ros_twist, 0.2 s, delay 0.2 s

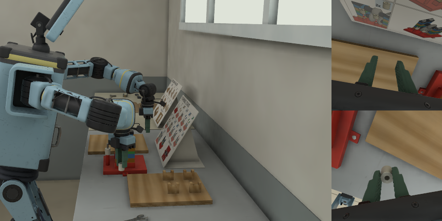R 333 -229 89, 1 -1 -100, 54 -84 1, 21. L 546 226 100, 1 0 -100, -14 -99 0, 35. Base. Camera 70 -1742 648, 27 94 -22, 96 -27 3

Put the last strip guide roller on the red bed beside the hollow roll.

right_twist: {linear: {x: -0.122, y: 0.216, z: 0.075}, angular: {x: 0.01, y: -0.01, z: -0.72}}
right_gripper: {position: 0.012}
left_twist: {linear: {x: 0.000, y: 0.000, z: 0.000}, angular: {x: 0.00, y: 0.00, z: 0.00}}
left_gripper: {position: 0.035}
cmd_vel: {linear: {x: 0.000, y: 0.000}, angular: {z: 0.00}}
